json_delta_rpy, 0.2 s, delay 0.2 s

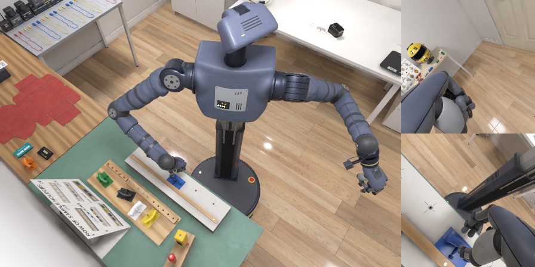R 238 -249 109, 25 -7 -97, -92 29 -26, 21, tips 15 29 124, 24 64 125, 6 65 125, -10 41 66, -22 39 59. L 302 566 343, 0 0 -100, -75 -67 0, 0, tips 21 -44 80, 18 -47 124, 6 -44 74, -10 -40 66, -22 -38 60. Base. Camera 836 36 1444, -53 -12 -84, -17 98 -3

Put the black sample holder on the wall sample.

{"right": {"position": {"x": 5.7, "y": -12.6, "z": 31.3}, "rotation": {"roll": 0.3, "pitch": 0.1, "yaw": 11.4}}}
